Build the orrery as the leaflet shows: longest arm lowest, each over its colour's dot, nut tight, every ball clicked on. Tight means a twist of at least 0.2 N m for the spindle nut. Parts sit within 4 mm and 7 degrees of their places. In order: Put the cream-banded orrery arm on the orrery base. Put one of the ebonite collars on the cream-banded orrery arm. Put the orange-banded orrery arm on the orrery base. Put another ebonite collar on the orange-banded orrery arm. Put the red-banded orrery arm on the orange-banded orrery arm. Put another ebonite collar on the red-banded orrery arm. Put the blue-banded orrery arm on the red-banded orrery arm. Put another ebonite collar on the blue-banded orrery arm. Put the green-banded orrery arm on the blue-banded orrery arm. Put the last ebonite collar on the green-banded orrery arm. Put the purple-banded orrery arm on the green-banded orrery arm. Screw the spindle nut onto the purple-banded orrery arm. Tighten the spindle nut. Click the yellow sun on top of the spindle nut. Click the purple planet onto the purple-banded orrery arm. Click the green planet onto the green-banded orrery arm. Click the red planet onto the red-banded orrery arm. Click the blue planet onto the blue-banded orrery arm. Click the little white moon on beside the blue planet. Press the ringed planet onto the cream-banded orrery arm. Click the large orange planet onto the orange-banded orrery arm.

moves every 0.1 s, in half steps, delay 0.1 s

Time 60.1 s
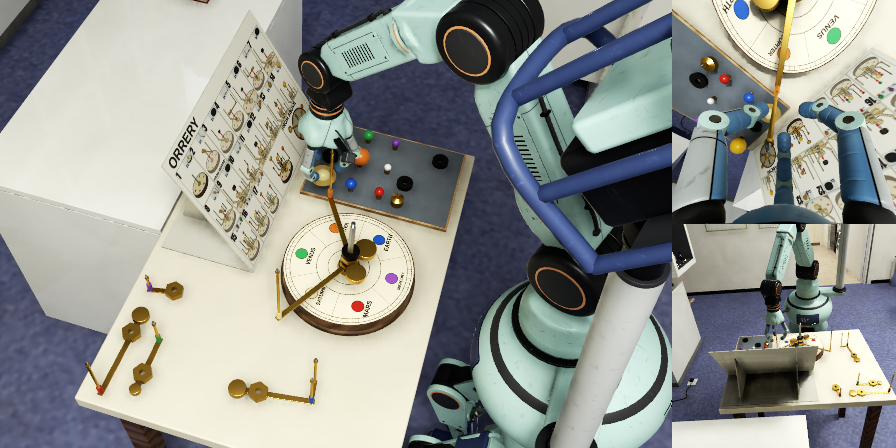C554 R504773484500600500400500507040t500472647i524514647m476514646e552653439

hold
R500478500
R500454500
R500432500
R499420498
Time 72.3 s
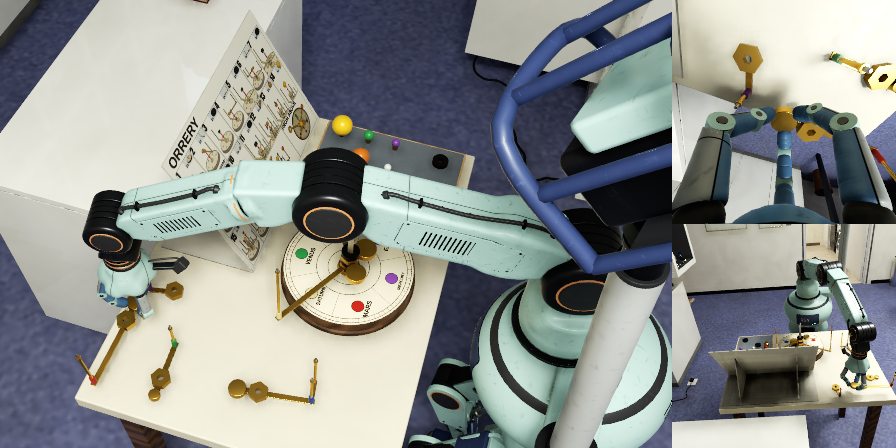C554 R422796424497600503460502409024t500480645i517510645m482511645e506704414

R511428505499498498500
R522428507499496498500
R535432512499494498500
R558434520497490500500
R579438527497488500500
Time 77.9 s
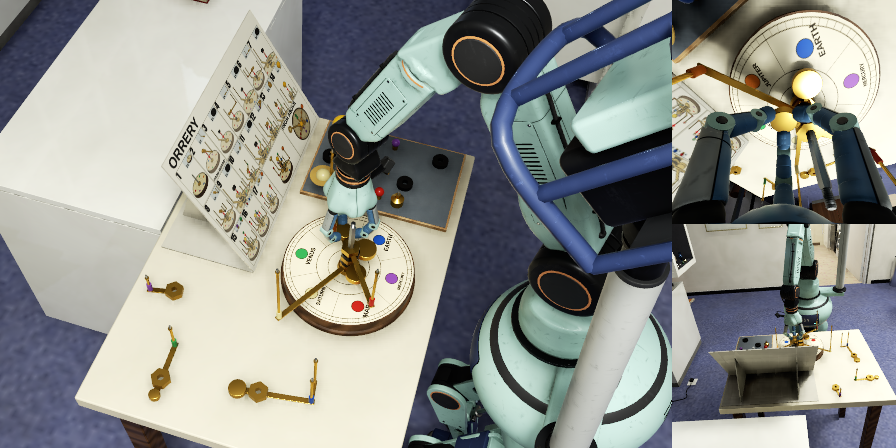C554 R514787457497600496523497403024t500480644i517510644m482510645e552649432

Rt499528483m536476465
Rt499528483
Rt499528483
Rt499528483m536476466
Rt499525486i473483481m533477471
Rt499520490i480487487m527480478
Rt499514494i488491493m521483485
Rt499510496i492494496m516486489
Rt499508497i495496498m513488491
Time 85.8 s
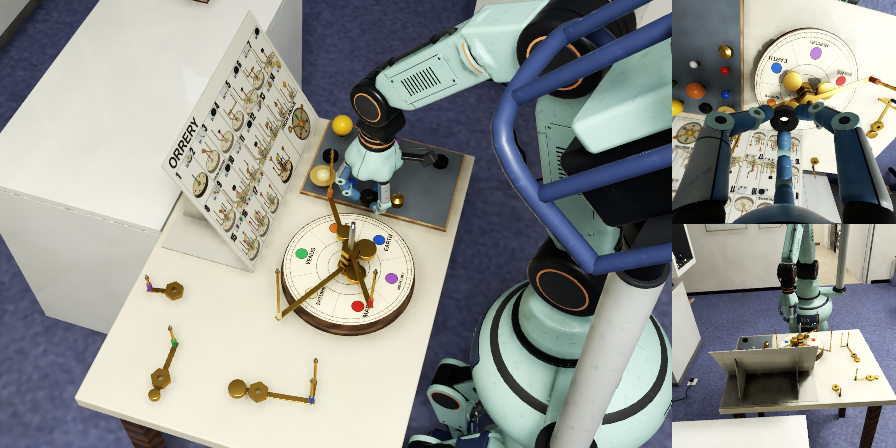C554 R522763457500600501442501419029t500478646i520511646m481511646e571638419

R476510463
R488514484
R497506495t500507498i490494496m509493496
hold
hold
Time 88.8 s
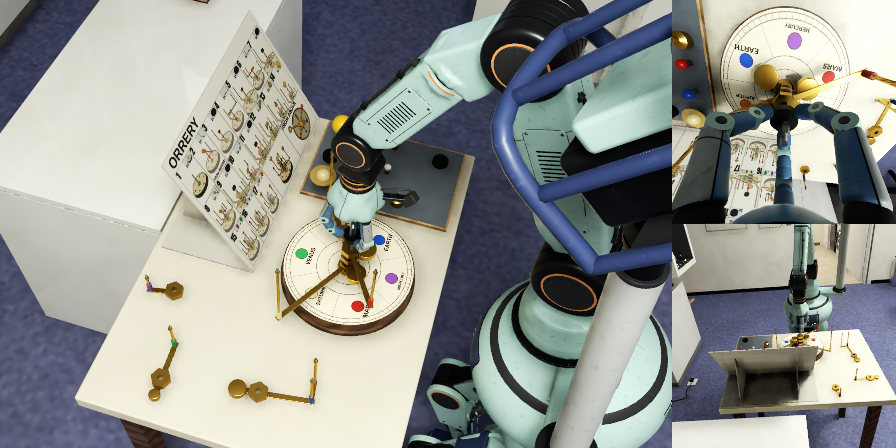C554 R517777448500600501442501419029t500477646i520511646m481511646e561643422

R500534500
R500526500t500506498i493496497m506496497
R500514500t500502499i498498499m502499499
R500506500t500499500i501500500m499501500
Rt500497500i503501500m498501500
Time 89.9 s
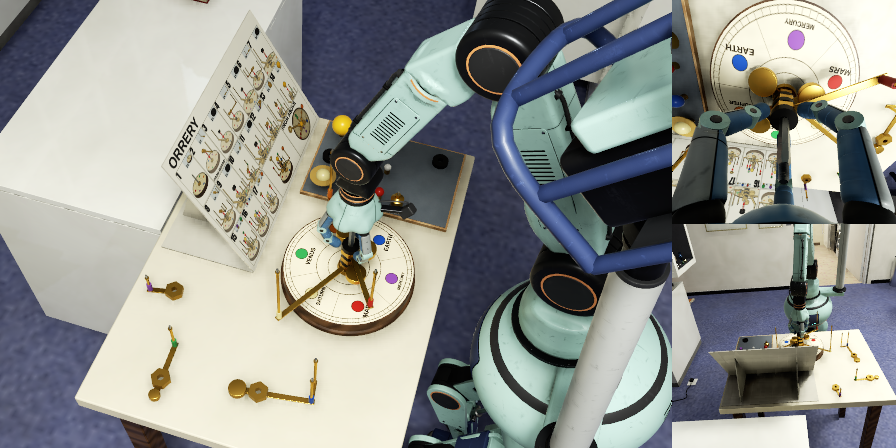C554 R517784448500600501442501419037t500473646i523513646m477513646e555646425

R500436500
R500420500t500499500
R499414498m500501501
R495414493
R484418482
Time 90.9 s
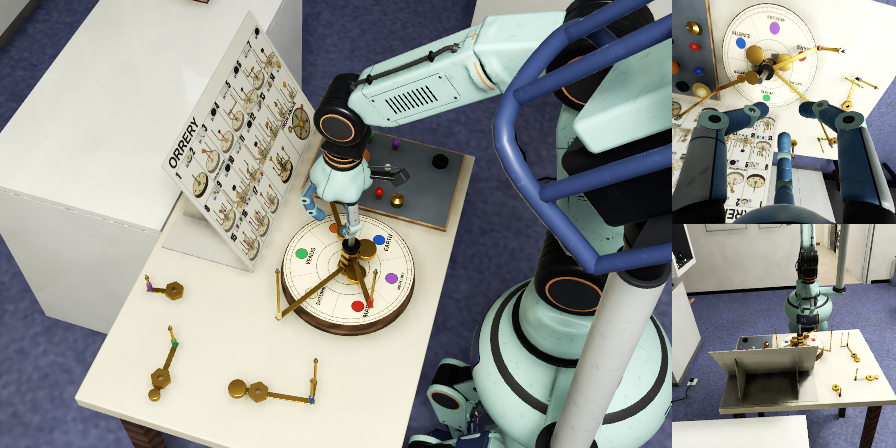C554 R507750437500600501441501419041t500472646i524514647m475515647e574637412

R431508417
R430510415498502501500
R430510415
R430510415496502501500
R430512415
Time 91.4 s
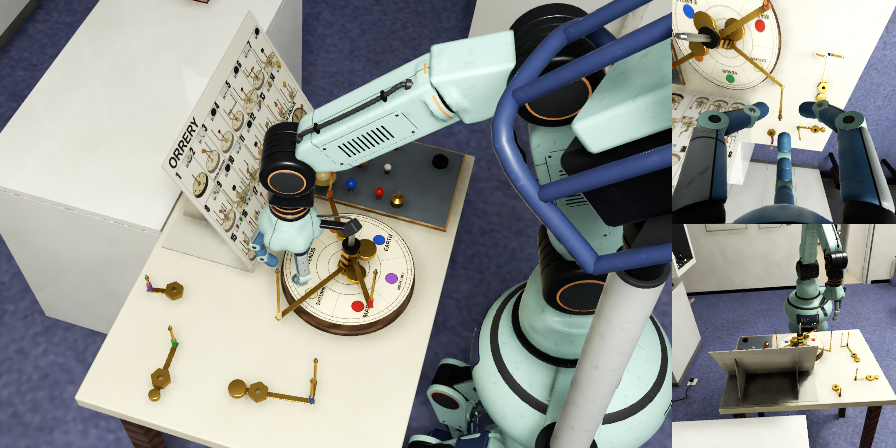C554 R489751414500600502439502420041t500472646i524514647m475515647e561640410

R431518417498502501500
R437534422498504501500
R445554434
R460572455
R476584473
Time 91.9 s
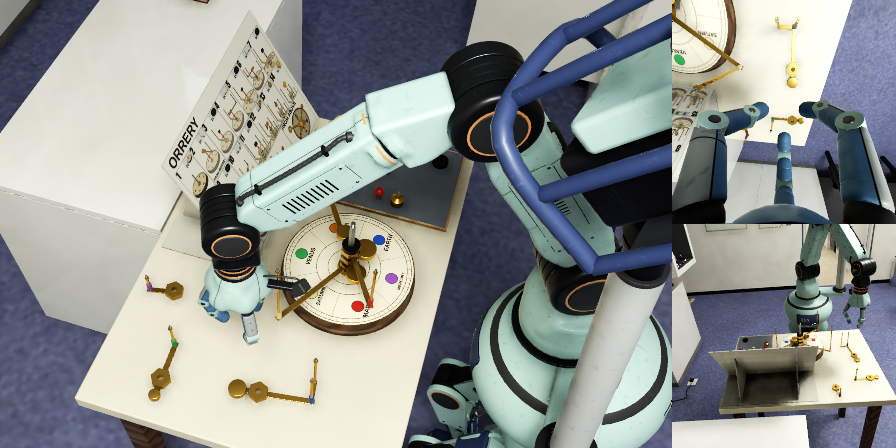C554 R472758393501600501437501422041t500472646i524514647m475515647e544649403

R489590488
R497594495
R500594500
R501594502
R501592502
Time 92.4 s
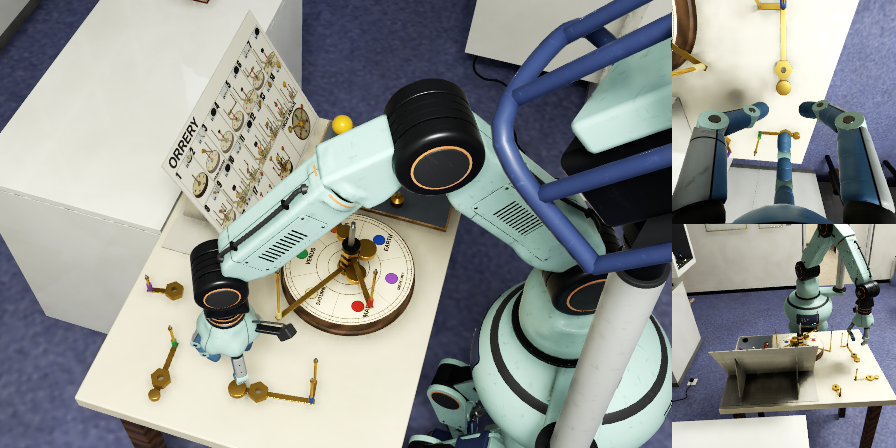C554 R468783389501600500438500422041t500472646i524514647m476515647e531660401

R500588500
R500574500
R500554500
R500530500
hold
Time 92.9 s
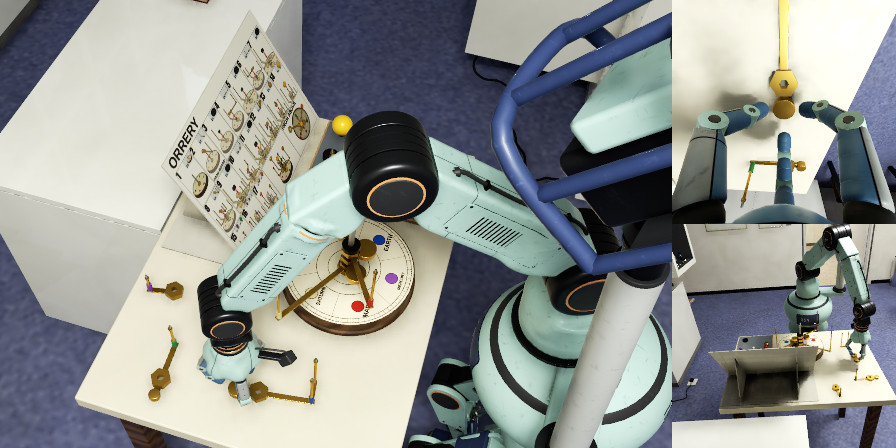C554 R468804389500600500437500422041t500472646i524514647m476515647e521672399

hold
hold
R500506500
R500514500501502502500
R500518500
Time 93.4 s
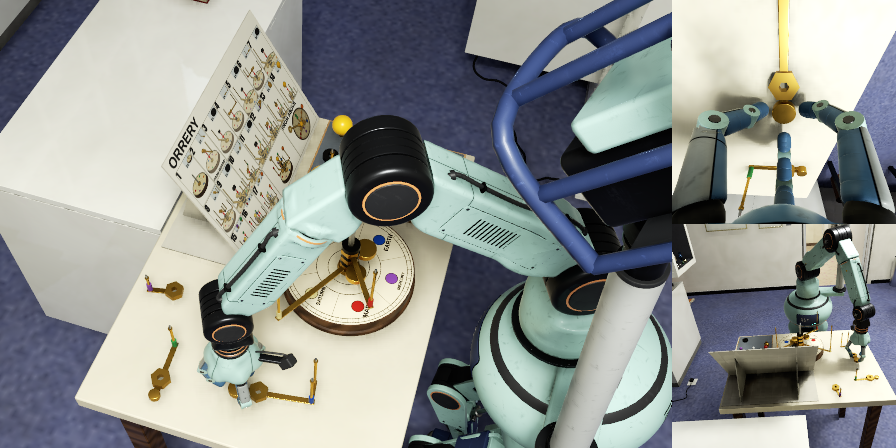C554 R468806389500600500437500422041t500472646i524514647m476515647e520673399

R500518500
R498518501
R498516501
R500510500
Ri500501500
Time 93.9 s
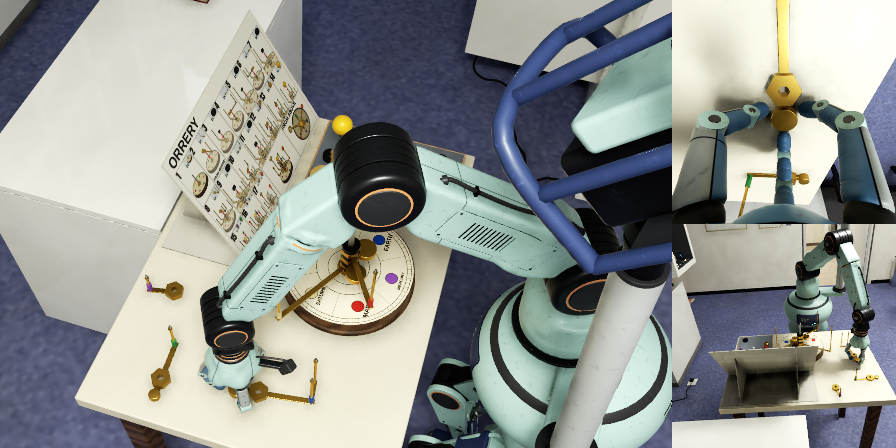C554 R468810389499600500437499422040t500472646i525513647m476514647e518676399

Rt500511500i490495500m509495500
hold
Rt500505498i492496497m509495497
Rt500516491i478487486m522487486
Rt500527483i465480473m534480473
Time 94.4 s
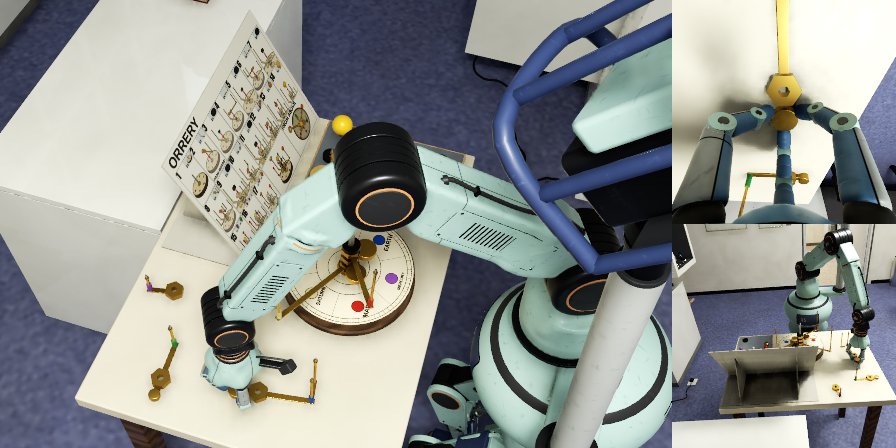C554 R468810389499600500437499422027t500479646i519511646m482510646e518676399

Rt500530481i463479469m536480470
Rt500529482i464479470m536481471
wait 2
R500486500i464478471
R500466500
R502444499
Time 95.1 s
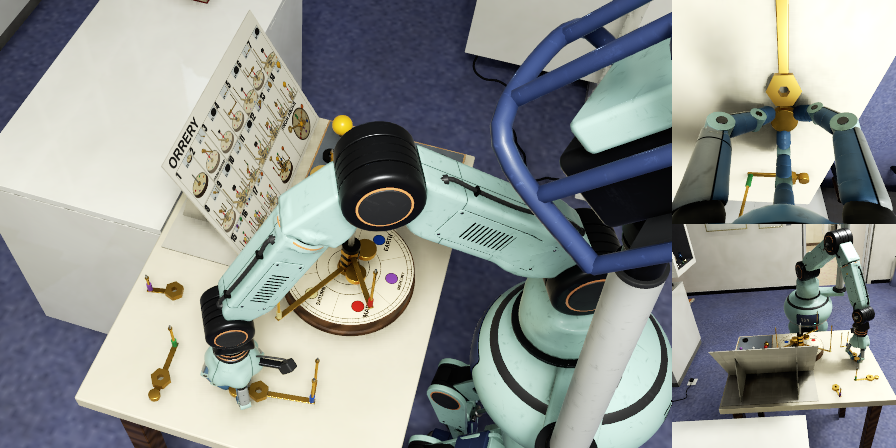C554 R468808389499600500437500423024t500480645i518510645m483509645e518675399

R502430499i463479470m534481473
R500424500
R500424500
R500426500
R500426500
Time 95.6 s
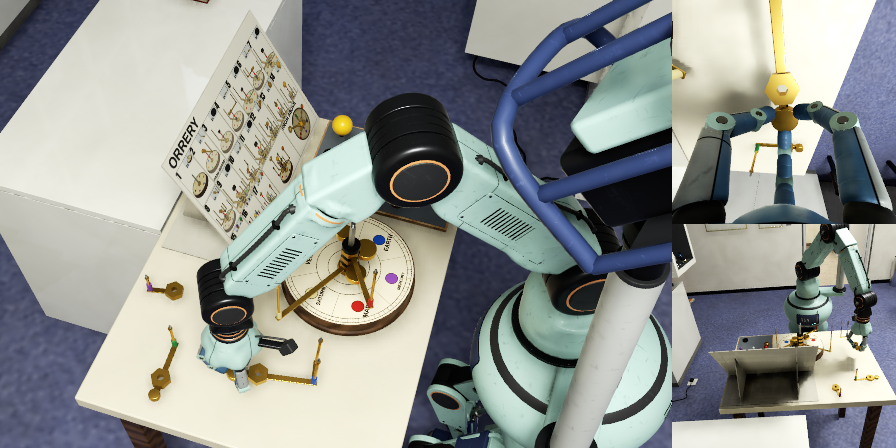C554 R468789389499600500437499423024t500480645i519509645m484510644e527664400

R500426500
R500426500
R501426502500498497500i462479469m533480474
R503426505
R511428512499494498500
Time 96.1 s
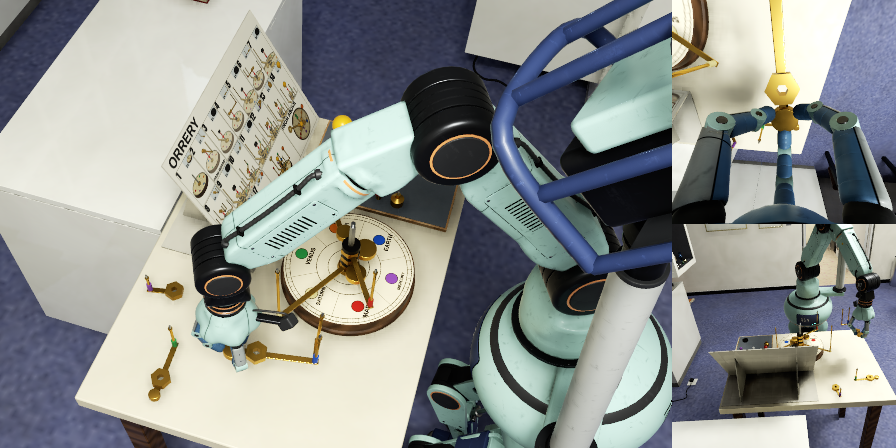C554 R468770389499600501437500422024t500480645i519509645m484510644e537655401

R520434520499488498500
R536442543502478499500
R550452563503470498500
R558468571502464496500
R562486576502462496500
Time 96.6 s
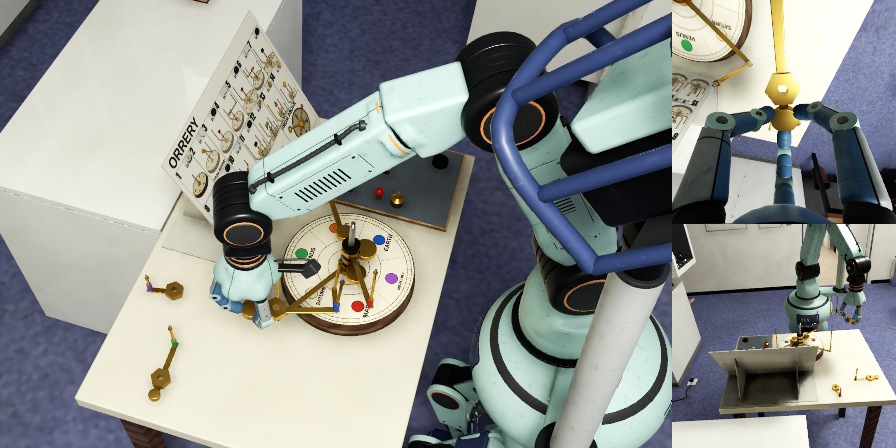C554 R477754400500600501453501412024t500480645i519509645m484510644e550646406

R562494576502462496500
R562494576502462496500
R562494576502462496500
R562496576502462496500t501528482i462479468m532479474
R562498576502462496500
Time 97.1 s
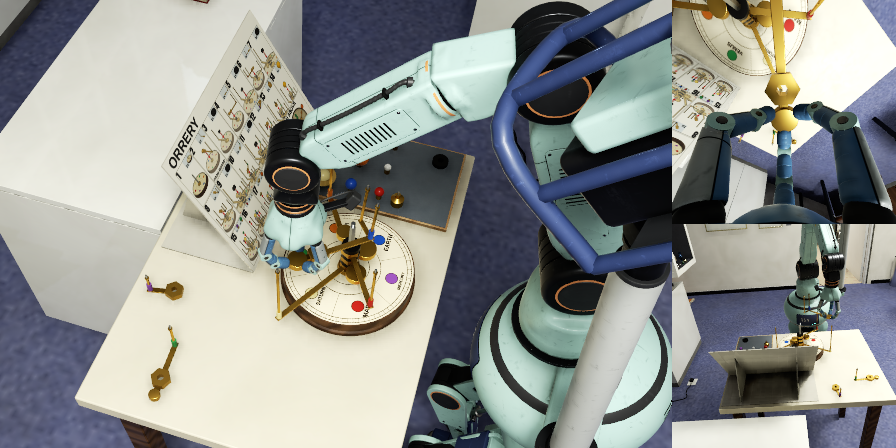C554 R494752421501600502487502401024t500480645i519509645m484510644e563640411

R560502577504462495500
R558518574504464495500
R552534566502466496500
R534544544503478498500
R516546518503492498500
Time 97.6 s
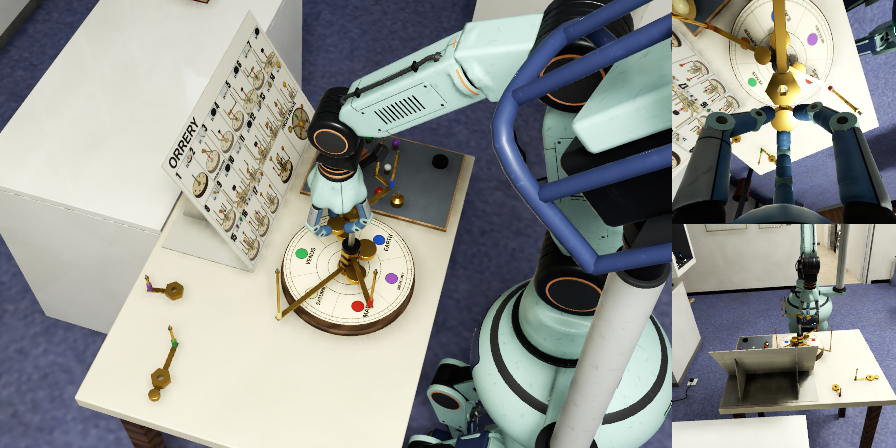C554 R509757440503600503520503402024t500480645i519509645m484509644e570638414

R503530505502498499500
hold
Rt501529482i463478468m533481475
R502500499502500499500
hold
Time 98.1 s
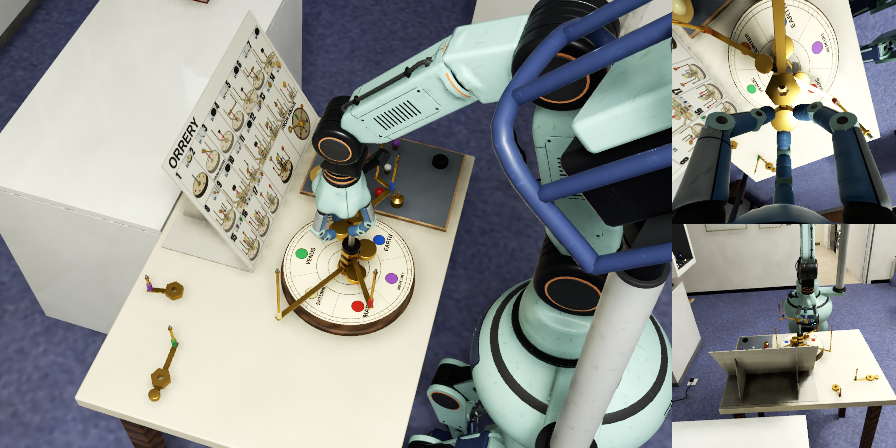C554 R511762442503600504522503403024t500480645i519509645m484509644e567639416

hold
hold
R498502501500502500500
R496504501502506499500t501529482i462478467m532480476
R494506502500508497500
R494506502499506498500
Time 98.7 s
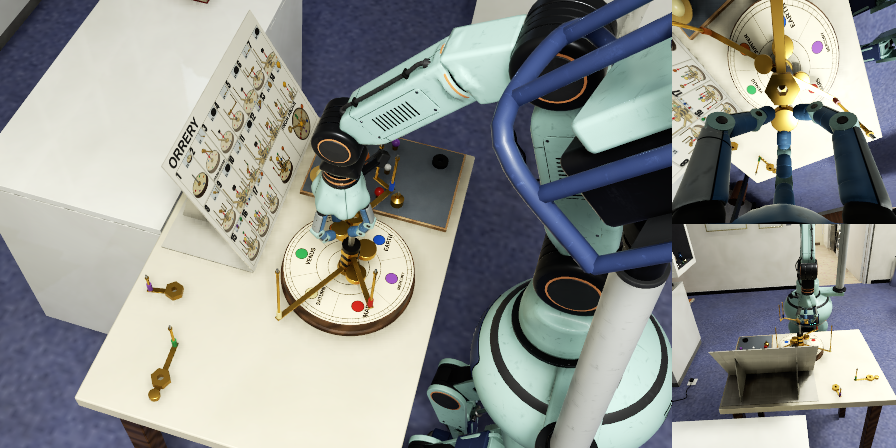C554 R510763442504600504520504402024t500480645i519509645m484509644e566639416

R496508501
R500510500
R500510500
R500510500
R500510500
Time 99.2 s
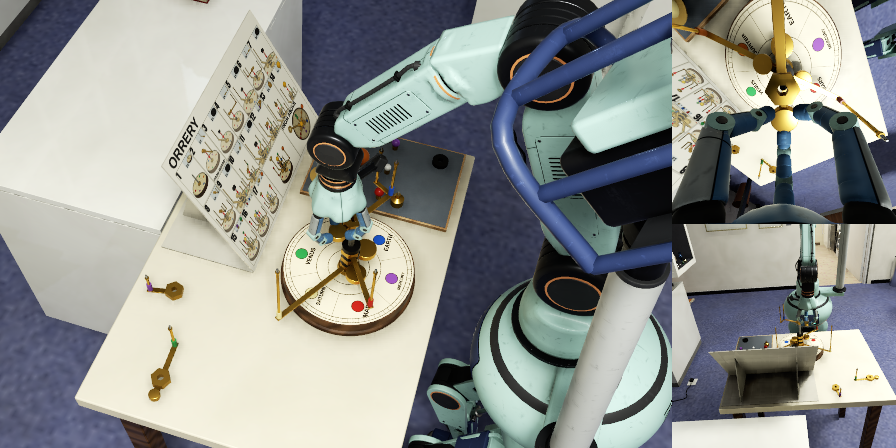C554 R509766442504600504518503402024t500480645i519509645m484509644e563641417

R500508500
R500508500t501529482m531480477
R502510499
R502510499t501529482i462478466
R500510500t501529482
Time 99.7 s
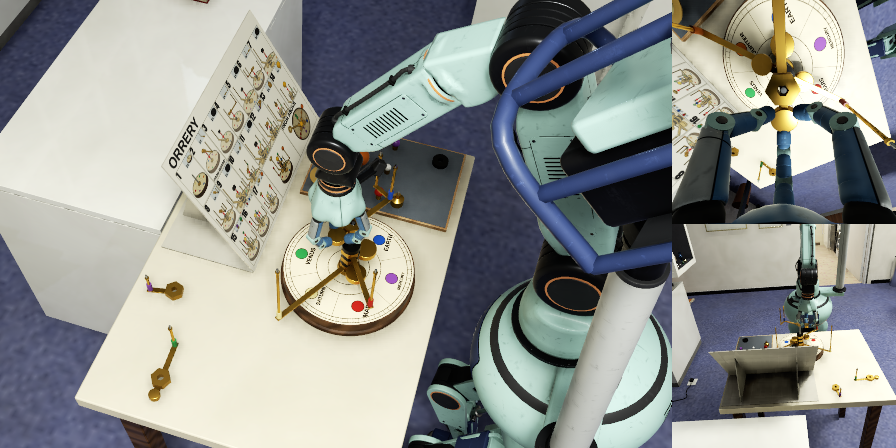C554 R509769442504600504518503402024t500480645i519509645m483509645e561641418

Rt501529482
Rt501529482
R500498500t501529482m531481477
Rt501529482
R500500500t501529482
R500510500t501529481
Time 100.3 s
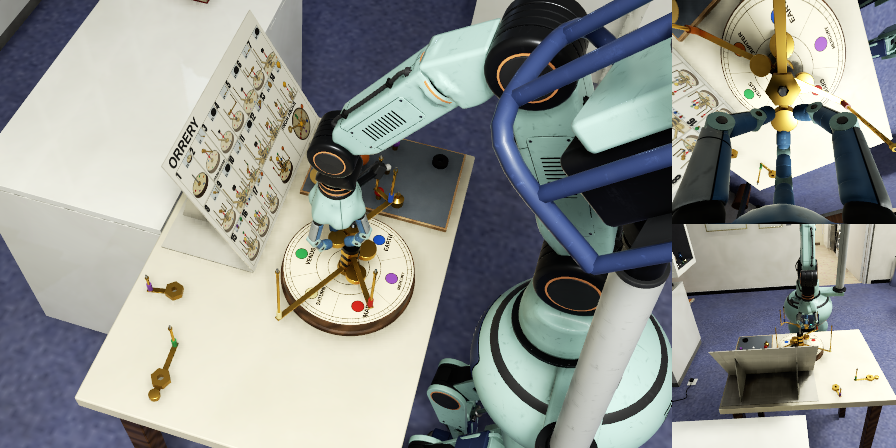C554 R509770442504600504518503402024t500480645i518509645m483509645e560642418

R502522499502498499500t501529481
R502532499502494499500t501529482i462477466
R502538499500492500500t501529482
R502536499500494500500t501529481i462477465
R502528499500496500500t501529481
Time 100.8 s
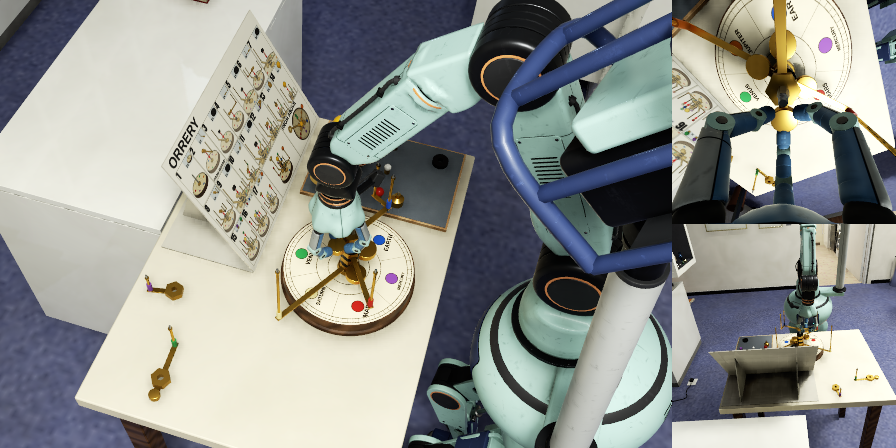C554 R510777441504600504521503402024t500480645i518509645m483509645e556644420

R503518498500494500500t501529481m531481478
R503510498502492499500t501529481
R502504499502494499500t501529481
R500502500t501529482
Rt501529482
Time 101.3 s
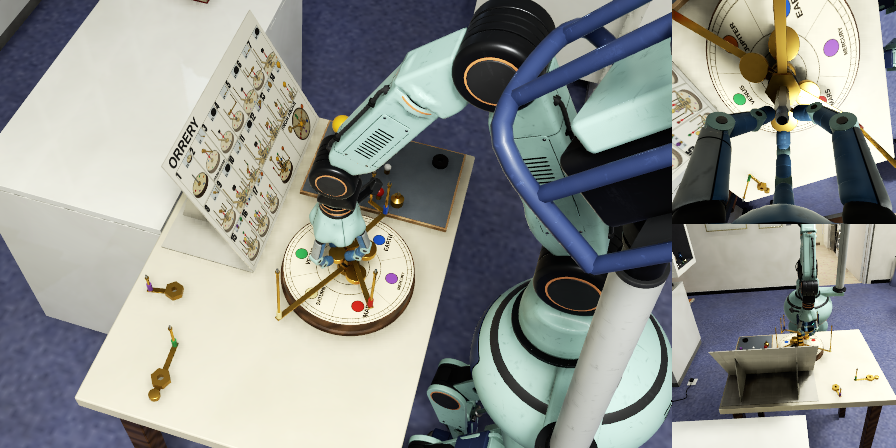C554 R510782441504600504527503404024t500480645i518509645m483509645e552646421

Rt501529481m531482478
Rt501529481
Rt501529481
Rt501526484i466478470m528483481
Rt501521489i471481478m521487488
Rt501515493i478484485m514491494
Rt501511495i482486488m509494496
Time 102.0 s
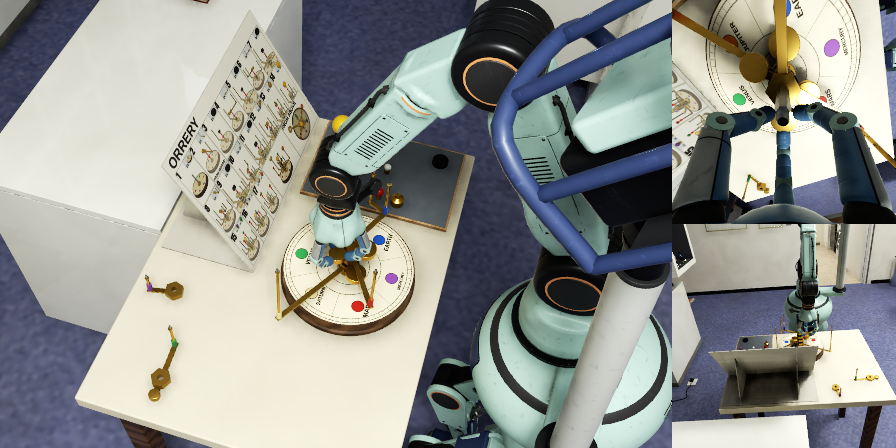C554 R510782441504600504527503404024t500480645i518509645m483509645e552646421

Rt501509496i485488490m507496497
Rt501508496i488490492m505497498
Rt501507497i489491494m505498499
Rt501506498i491493495m504499499
R502498499500494500500t501506498i492493496m504500499
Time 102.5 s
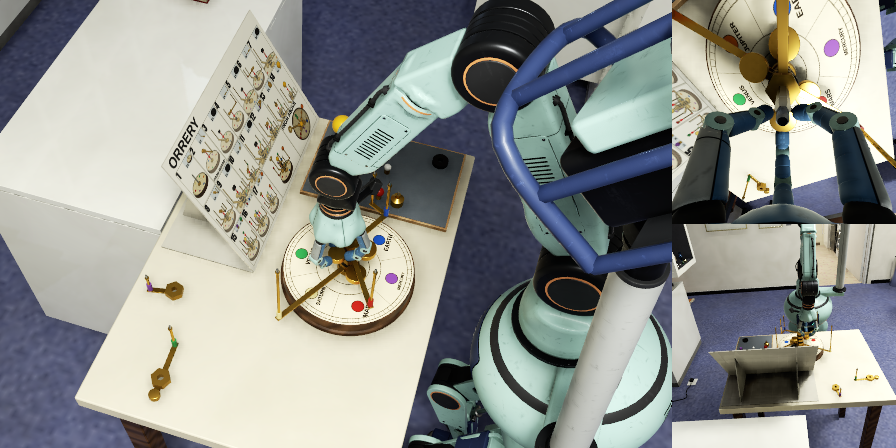C554 R510782441504600504527503404026t500478645i518509645m481509646e552646421

R503500498500488500500t500505498i494495497m503500499
Rt500502499i498498499m501500500
Rt500499500i501500500m499500500
Rt500497500i502501500m497501500
Ri502501500
hold
Ri502501500m498502500
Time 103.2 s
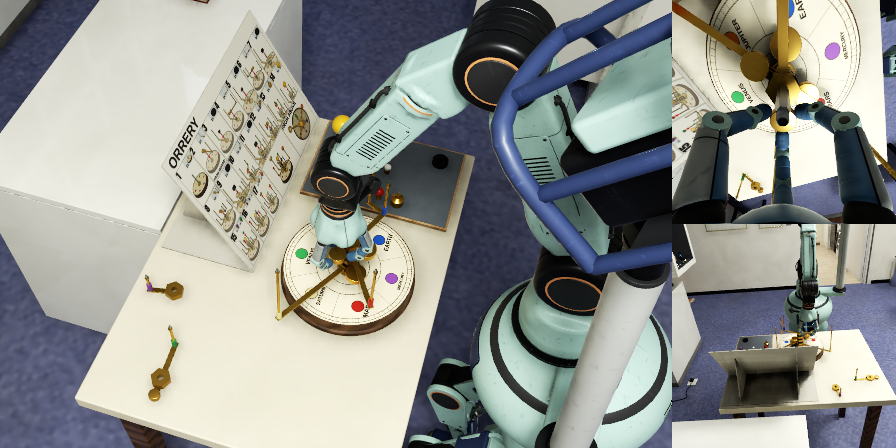C554 R510782441504600504532503405033t500475646i521511646m478510646e552646421

Rt500499500i502502500m498503500
Rt500499501i502502501
Rt500499501
Rt500499501i501501501
R500496500t500499500i501501500m500501500
R500480500
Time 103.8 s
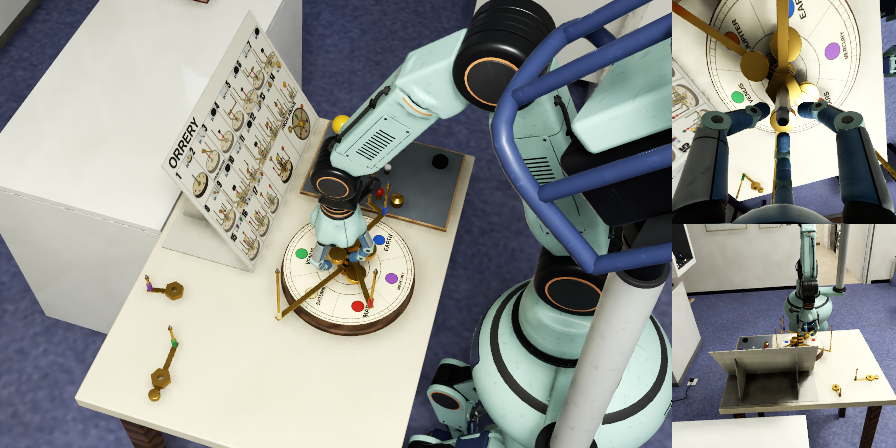C554 R510782441504600504532503405038t500473647i523513647m476513646e552646421

R500458500
R500436500
R501420502t500498500i501501500m499501500
R506414508500502500500
R514416517498508501500t500499500
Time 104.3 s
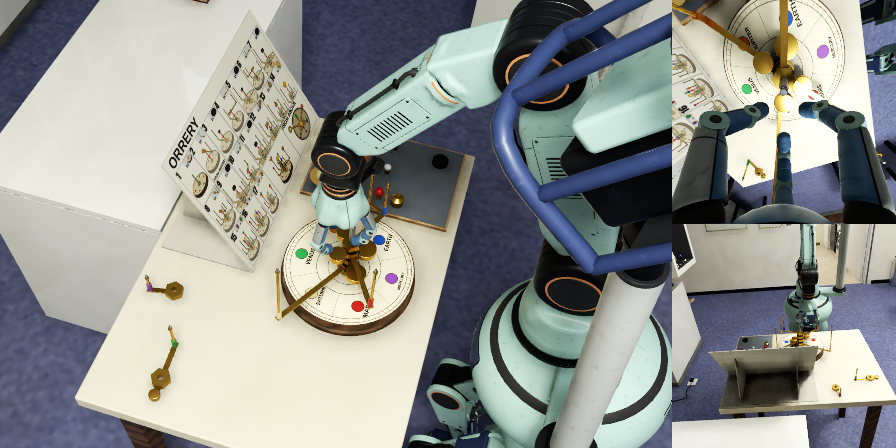C554 R511766441504600505531503405040t500471647i524514646m476514646e562641417

R528430539498518501500
R543446560500526500500
R552472573500532500500
R555492581501536502500
R557504583501538502500
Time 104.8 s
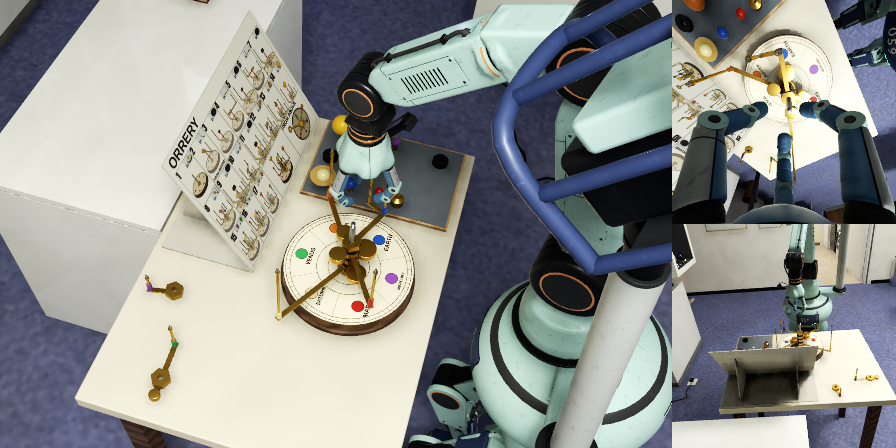C554 R521752455502600503510503401042t500471647i525514647m475515646e576636414

R559506583500538500500
R560508585500538500500
R559508583501536502500
R560508585501538502500
R559508583502538499500
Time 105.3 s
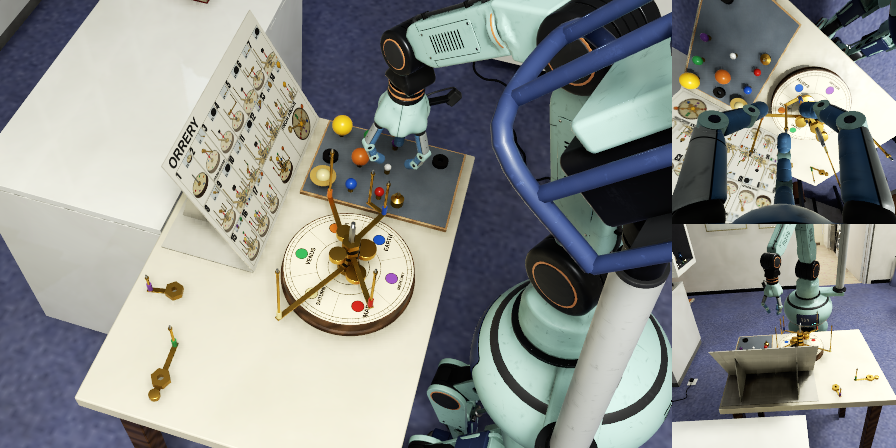C554 R537753478501600501475502403042t500471647i525514647m475515646e576637419

R560508585502538499500
R559508583500538500500
R559508583500538500500
R559510586500538500500
R558518584500536500500
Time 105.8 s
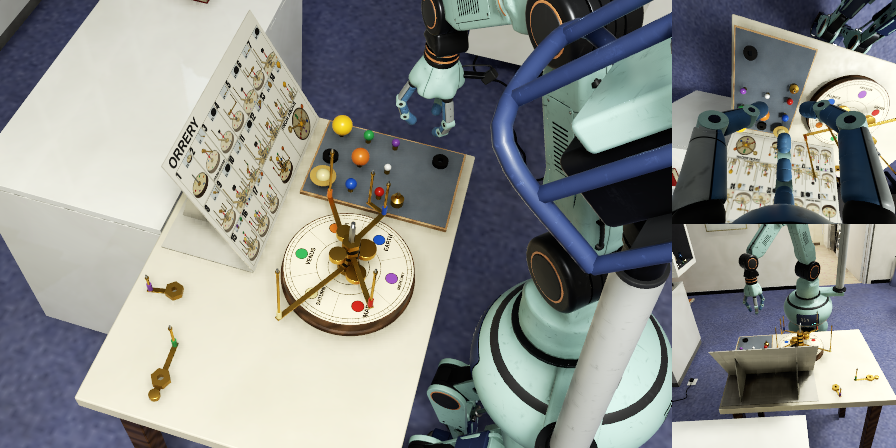C554 R553755500501600500443500418042t500471647i525514647m475515646e575640432

R558528581502536499500
R549548568502530499500
R537570552502522499500
R523586533502514499500
R510592515503508500500
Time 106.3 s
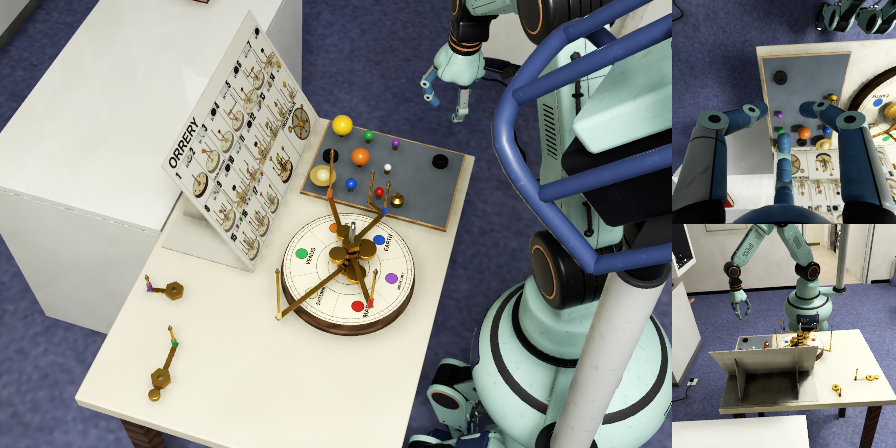C554 R566768518500600499423500436042t500471647i525514647m475515646e576648450

R502592503
R500594500
R500594500500500500500
R502590499
R502574499
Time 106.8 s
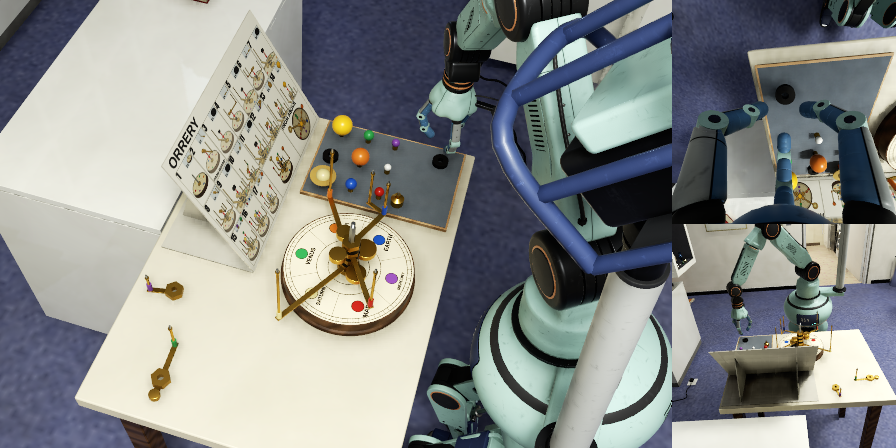C554 R567793519500600499422500438042t500471647i525514647m475515646e573660465

R499556498
R499530498
hold
hold
hold
R503502498502500499500
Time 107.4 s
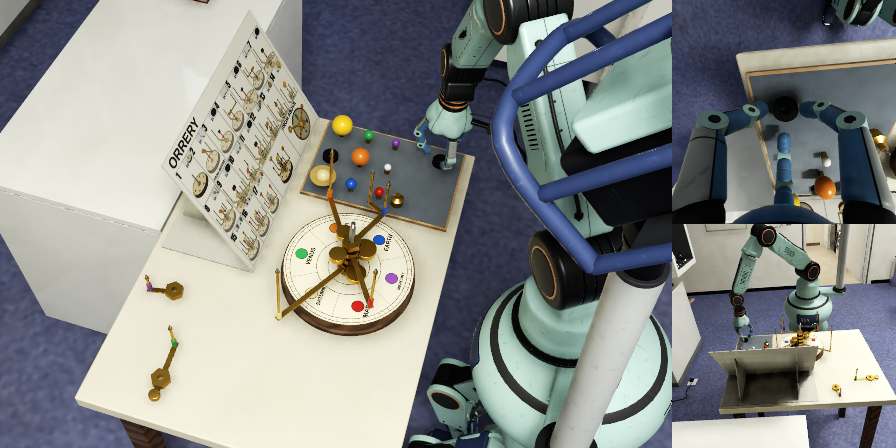C554 R567803519500600500422500438042t500471647i525514647m475515646e572667471

R504506495
R502510496
R500512497
R500512500
R500512500
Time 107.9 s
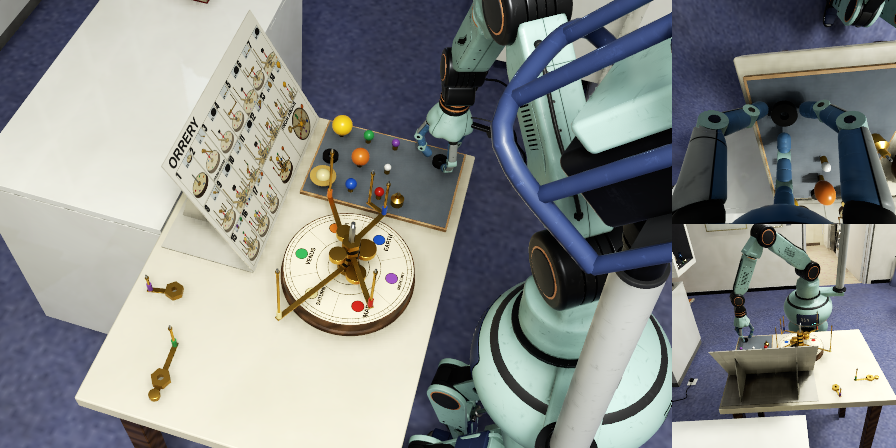C554 R567805518500600500422501438042t500471647i525514647m475515646e571668472

R500512500
R500510500
R500506500
hold
Rt500506500i495497500m504497500
Rt500502500i499499500m501499500
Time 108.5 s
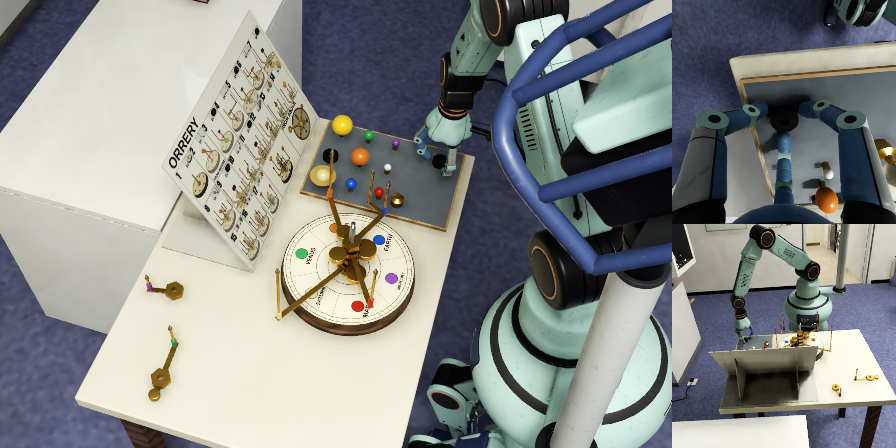C554 R567807518500600500422500438042t500471647i525514646m475514646e571670473

Rt500505498i494497498m506497498
Rt500508497i490494496m510494496
Rt500509497i489494496m511494496
hold
Rt500506498
